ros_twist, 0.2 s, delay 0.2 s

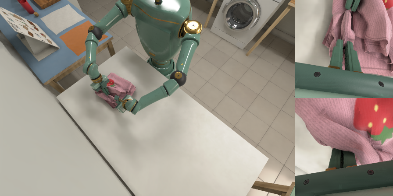R 642 -46 69, 11 39 -91, -99 3 -10, 2. L 645 59 69, 0 -75 -66, -100 1 0, 7. Base. Camera 829 454 948, -33 -26 -91, -58 81 -2

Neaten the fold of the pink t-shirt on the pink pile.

right_twist: {linear: {x: 0.002, y: -0.005, z: -0.003}, angular: {x: 0.00, y: 0.00, z: 0.00}}
right_gripper: {position: 0.002}
left_twist: {linear: {x: 0.008, y: -0.008, z: -0.002}, angular: {x: 0.00, y: 0.00, z: 0.00}}
left_gripper: {position: 0.007}
cmd_vel: {linear: {x: 0.000, y: 0.000}, angular: {z: 0.00}}
